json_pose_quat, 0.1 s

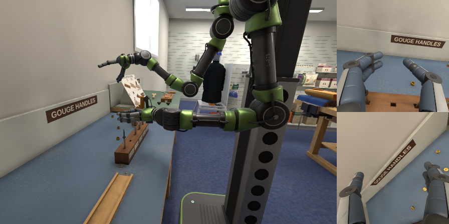R 730 -169 1130, 78 6 -62, -40 -71 -57, 126, tips 0 -75 146, 12 74 146, -12 74 146. L 532 144 971, 100 1 -8, 1 -100 2, 44, tips 0 31 145, 12 -30 146, -12 -30 146. Base. Camera 272 802 1185, 8 -96 -28, -99 -10 4
{"right": {"position": [0.730, -0.169, 1.130], "rotation": [0.187, -0.839, 0.328, -0.392], "gripper": 0.126, "thumb": [0.000, -0.075, 0.146], "index": [0.012, 0.074, 0.146], "middle": [-0.012, 0.074, 0.146]}, "left": {"position": [0.532, 0.144, 0.971], "rotation": [0.006, 0.736, 0.010, 0.677], "gripper": 0.044, "thumb": [0.000, 0.031, 0.145], "index": [0.012, -0.030, 0.146], "middle": [-0.012, -0.030, 0.146]}, "base": [0.000, 0.000, 0.000]}

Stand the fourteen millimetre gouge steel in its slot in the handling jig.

{"right": {"position": [0.730, -0.170, 1.130], "index": [0.012, 0.074, 0.147]}, "left": {"position": [0.551, 0.212, 0.957], "rotation": [0.004, 0.802, 0.015, 0.597], "index": [0.012, -0.031, 0.146]}}
